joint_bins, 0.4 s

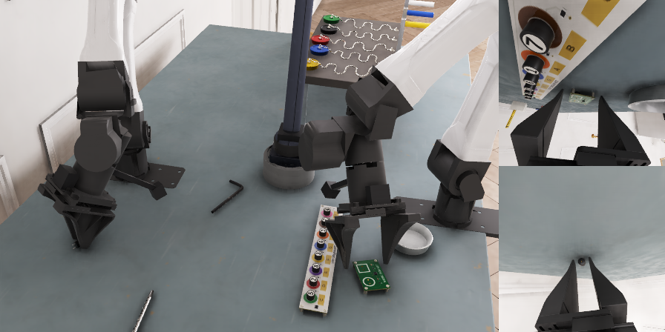R joints 17 -25 152 30 120 45, 271 -297 774, 47 -38 -80, 58 81 -5, 24. L joints 62 -12 143 44 129 83, 219 154 775, 59 23 -78, -38 93 0, 62. Camera 846 102 1366, -80 -17 -57, -21 98 1

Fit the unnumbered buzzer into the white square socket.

128 126 128 128 125 123 82 128 128 128 128 128 128 99
